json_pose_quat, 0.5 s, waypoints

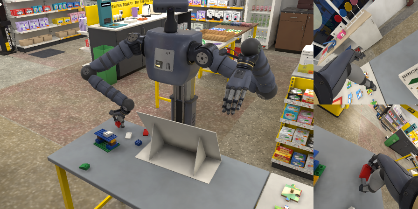R 233 -272 26, -2 -6 -100, -33 -94 6, 27, tips 17 19 108, 17 76 107, 6 45 66, -10 41 58, -21 40 53. L 381 477 443, 0 0 -100, -100 0 0, 96, tips 15 12 123, 21 -106 124, 4 -106 125, -13 -107 122, -28 -104 102. Base. Camera 1286 760 907, -73 -51 -45, -56 83 -2
{"right": {"position": [0.233, -0.272, 0.026], "rotation": [0.029, 0.986, -0.165, -0.007], "gripper": 0.027, "thumb": [0.017, 0.019, 0.108], "index": [0.017, 0.076, 0.107], "middle": [0.006, 0.045, 0.066], "ring": [-0.010, 0.041, 0.058], "little": [-0.021, 0.040, 0.053]}, "left": {"position": [0.381, 0.477, 0.443], "rotation": [0.000, 0.707, -0.707, 0.000], "gripper": 0.096, "thumb": [0.015, 0.012, 0.123], "index": [0.021, -0.106, 0.124], "middle": [0.004, -0.106, 0.125], "ring": [-0.013, -0.107, 0.122], "little": [-0.028, -0.104, 0.102]}, "base": [0.000, 0.000, 0.000]}

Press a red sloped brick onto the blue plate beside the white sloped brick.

{"right": {"position": [0.233, -0.272, 0.045], "rotation": [0.030, 0.986, -0.166, -0.007], "gripper": 0.012, "thumb": [0.017, 0.032, 0.103], "index": [0.018, 0.064, 0.104], "middle": [0.006, 0.045, 0.063], "ring": [-0.010, 0.041, 0.057], "little": [-0.021, 0.040, 0.052]}}
